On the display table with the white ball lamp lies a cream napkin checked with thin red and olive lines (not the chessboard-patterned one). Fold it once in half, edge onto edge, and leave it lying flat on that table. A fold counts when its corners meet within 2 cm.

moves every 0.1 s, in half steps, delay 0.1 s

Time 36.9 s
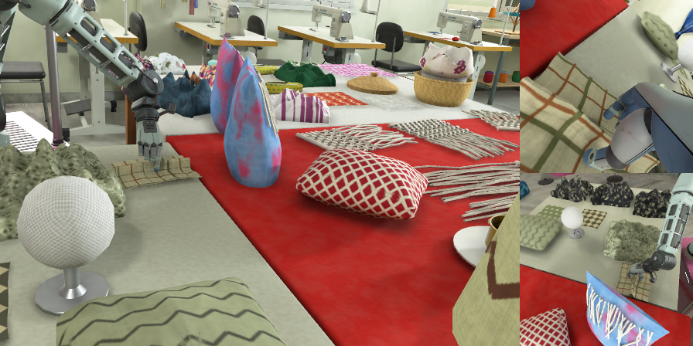C522 R440630569499600499536499407030t512510604i512568605m505537562r492534555l482533550e349520567

R500508502
R498510500
R498510500
R498498501
hold
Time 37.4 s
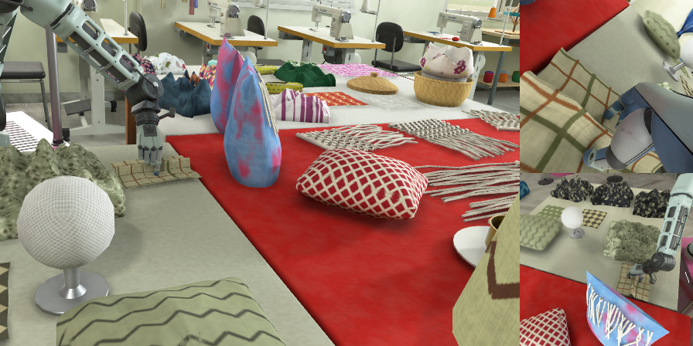C522 R440632569500600499536500407030t512510604i512568605m505537562r492534555l482533550e350521566

R500498502
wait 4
R498500501
R498504501
R498506500
R498508500t501500500
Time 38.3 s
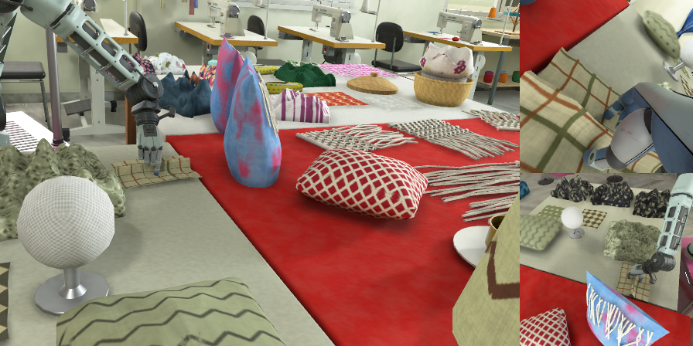C522 R440632569499600499536500407030t512510604i512568605m505537562r492534555l482533550e350521566

hold
R498506501
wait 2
Rt501505500i501495500
Ri500495500
R498504500t500505500
Rt500505500i500495500
Ri500495500
Rt500505500
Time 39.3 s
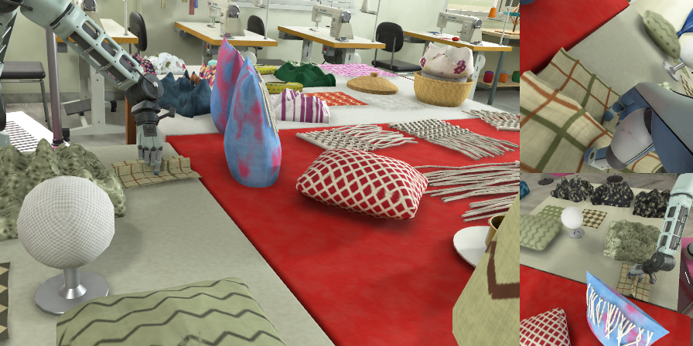C522 R440632569499600499536500407026t512512604i512564605m505537562r492534555l482533550e350521566

Rt500499500i500495500
R498504501t500499500
Ri500495500
R500504502500498500500i500495500
hold
Ri501494500
R497504503i501494500
Ri501493500
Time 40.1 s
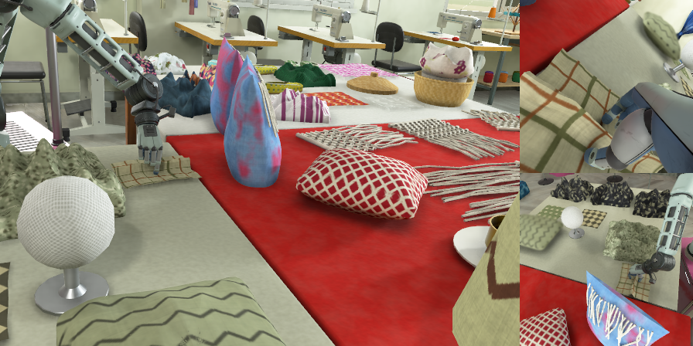C522 R440632569500600499537499407024t512512604i512560606m505537562r492534555l482533550e350521566

Ri501493499
Ri501492499
Ri501493499
hold
Ri500496500
